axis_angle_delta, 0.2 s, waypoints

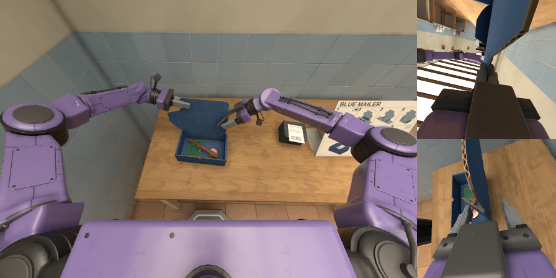R 559 -81 184, 5 76 -64, 99 -10 -4, 70. L 583 93 261, -12 -97 -21, 99 -11 -5, 6. Base. Head 0 57. Camera 120 0 700, 54 0 -84, 0 -100 0

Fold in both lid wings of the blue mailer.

right position: 0.0 0.0 0.0; gripper: 3.0
left position: 0.0 -0.1 0.0; rotation: -0.10 -0.07 0.99 0.3; gripper: 0.0
